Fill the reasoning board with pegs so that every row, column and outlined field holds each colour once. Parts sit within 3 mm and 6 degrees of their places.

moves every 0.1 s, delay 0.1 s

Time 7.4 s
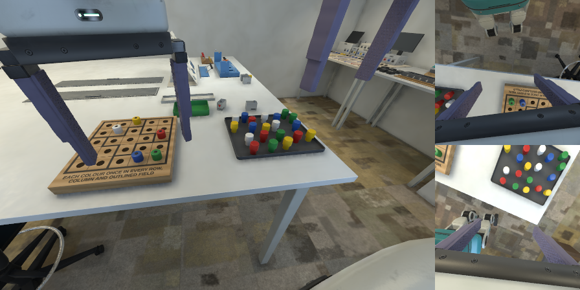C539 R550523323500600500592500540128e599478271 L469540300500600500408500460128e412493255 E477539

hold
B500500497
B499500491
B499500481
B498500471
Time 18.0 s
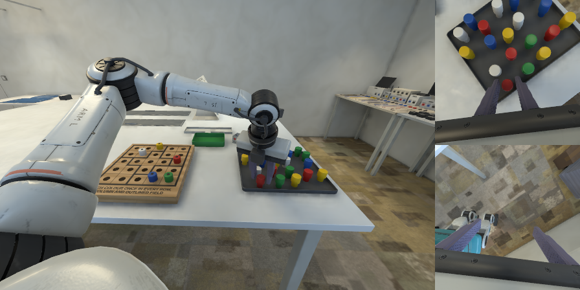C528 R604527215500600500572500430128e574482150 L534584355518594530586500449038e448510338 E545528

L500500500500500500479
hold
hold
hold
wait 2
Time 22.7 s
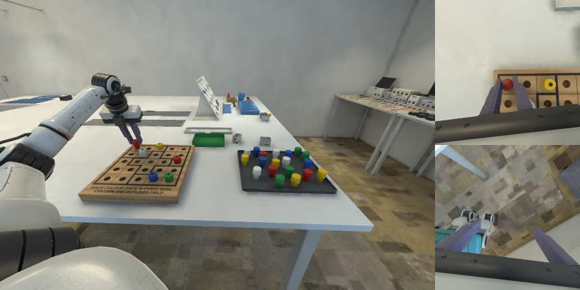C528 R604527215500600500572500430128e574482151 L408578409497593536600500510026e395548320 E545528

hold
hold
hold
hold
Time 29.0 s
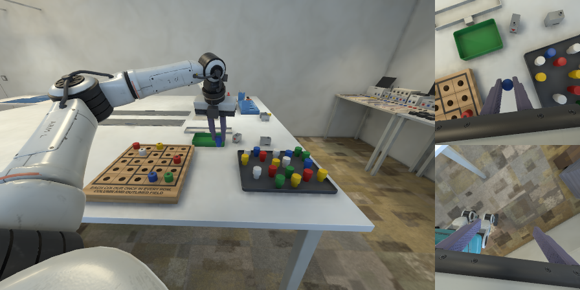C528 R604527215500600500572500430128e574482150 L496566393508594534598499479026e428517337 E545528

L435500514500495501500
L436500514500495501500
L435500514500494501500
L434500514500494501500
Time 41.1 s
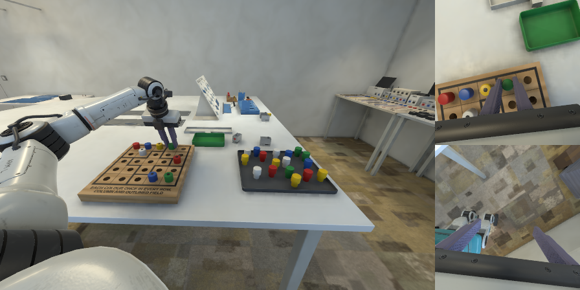C528 R604527215500600500572500430128e574482150 L448582407504594534599500489026e402538326 E545528

hold
hold
hold
L500495500
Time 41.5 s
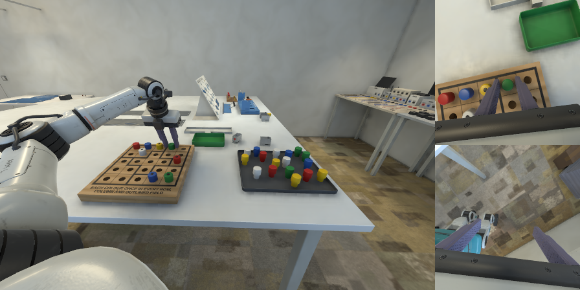C528 R604527215500600500572500430128e574482150 L448582407504594534599500489038e402538326 E545528

L500485500
L509479495500501500500
L526479487500503500500
L540485481500505500500
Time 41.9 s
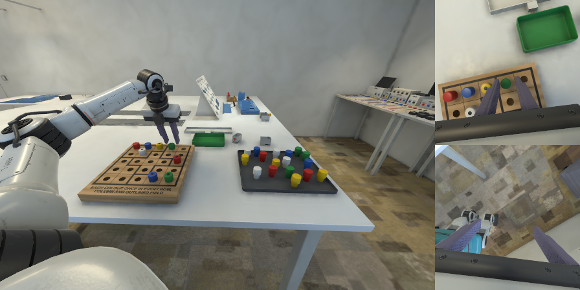C528 R604527215500600500572500430128e574482150 L451575406504594534599500488038e403537327 E545528

L547493478500506500500
L549498477500507500500e513484507
L550499477500507500500
L549499476500507500500
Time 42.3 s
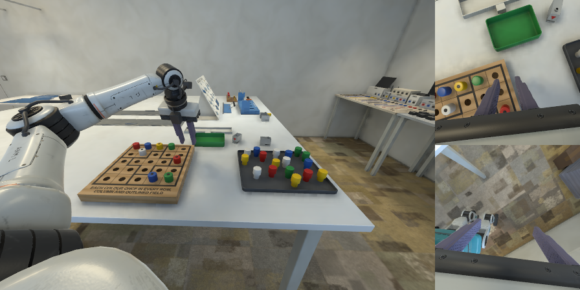C528 R604527215500600500572500430128e574482150 L471572396507594534598500478038e408531330 E545528

L549501476499507499500
L549501477499507499500
L549500477500507499500e525482508
L549500476500507500500
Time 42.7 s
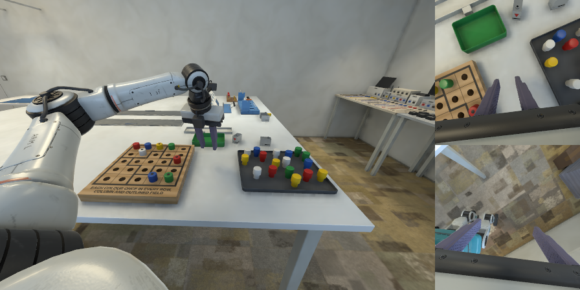C528 R604527215500600500572500430128e574482150 L493573386511594532595500469038e416524334 E545528

L549499476500507500500
L550500477500507499500
L550500477500507499500
L547502477500507499500e535486503
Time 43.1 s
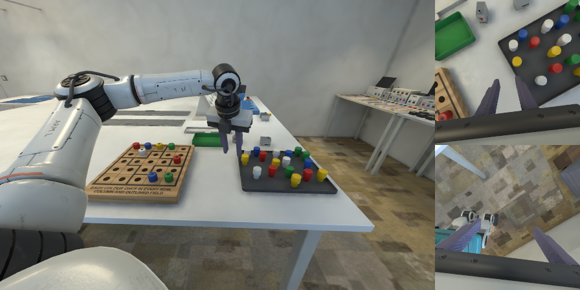C528 R604527215500600500572500430128e574482150 L514572376514594532591500459038e430517337 E545528

L544504479500506499500
L535507483500505499500
L523511489499503500500
L511510495500502500500
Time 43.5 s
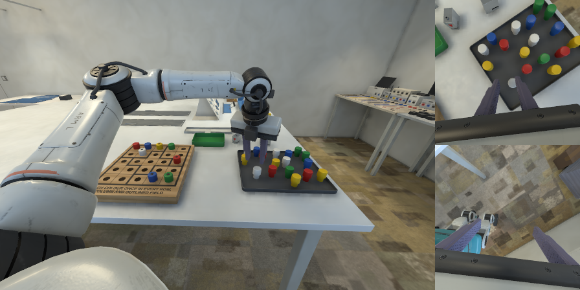C528 R604527215500600500572500430128e574482150 L531575368516594530588500452038e444512339 E545528

hold
hold
L500500500
hold
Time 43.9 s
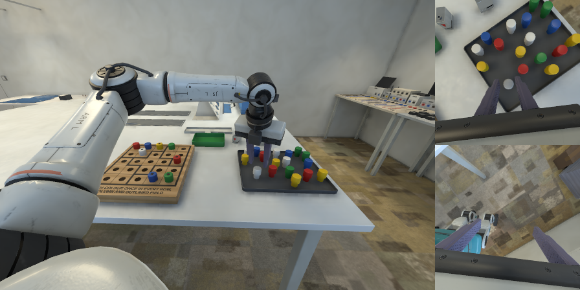C528 R604527215500600500572500430128e574482150 L533577367517594530587500451038e447513339 E545528

L500505500
L500514500
L500519500
L500516500
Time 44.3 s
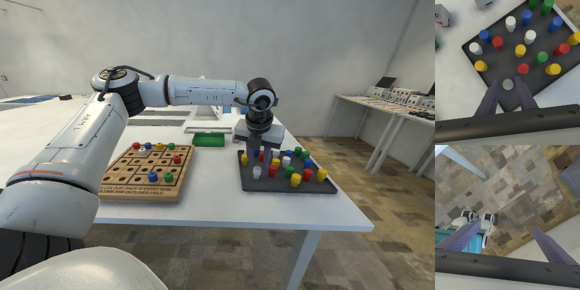C528 R604527215500600500572500430128e574482150 L533581367517594530587500451038e447514339 E545528

L500510501
hold
hold
hold
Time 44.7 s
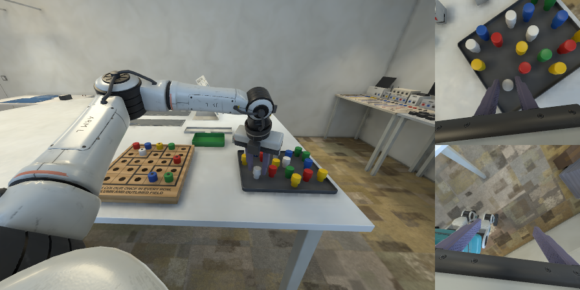C528 R604527215500600500572500430128e574482150 L533584367517594530587500451038e447516340 E545528

L500499500500500500479
hold
hold
hold
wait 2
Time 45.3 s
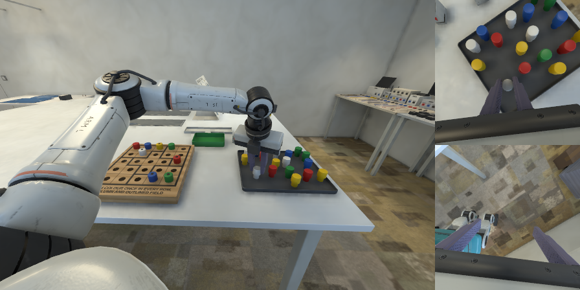C528 R604527215500600500572500430128e574482150 L533584367517594530587500451026e447516340 E545528

L500495500
L500487500
L497475501
L491464505e492487494
L480464511499499500500
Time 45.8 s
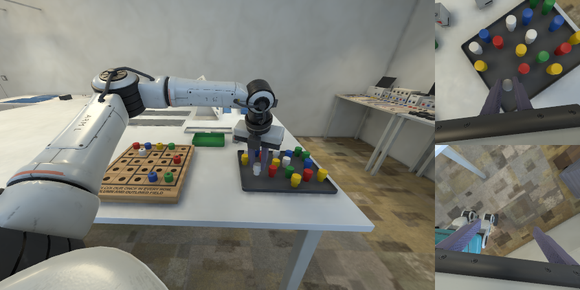C528 R604527215500600500572500430128e574482150 L533579367517594530587500451026e446514339 E545528

L468474518499498500500
L459486523500498500500
L456494525500498500500
L455499525500497501500
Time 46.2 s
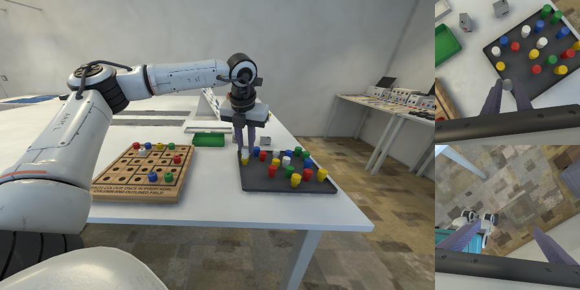C528 R604527215500600500572500430128e574482150 L520567374517594530588499452026e436513337 E545528

L455500525501497501500
L455500525501498500500e472512494
L455500526500498500500
L455500526500497501500
